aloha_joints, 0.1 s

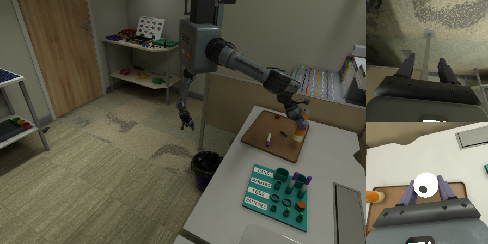R joints 76 74 -98 110 -58 -55 -17, 492 -509 890, 49 -51 -71, -72 -69 0, 53. L joints 8 19 -125 58 34 -61 131, 70 224 441, 42 28 -87, -56 83 0, 60. Torso joints 405. Base. Camera -517 -1295 1581, 27 79 -56, 96 -29 4
[0.132, 0.337, -2.179, 1.004, 0.596, -1.071, 2.284, 0.64, 1.318, 1.299, -1.716, 1.921, -1.007, -0.960, -0.302, 0.56, 0.405, 0.000, 0.000, 0.000]

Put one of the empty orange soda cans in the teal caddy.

[0.132, 0.338, -2.179, 1.005, 0.597, -1.072, 2.283, 0.64, 1.336, 1.464, -1.698, 1.995, -0.945, -0.915, -0.429, 0.53, 0.405, 0.000, 0.000, 0.000]
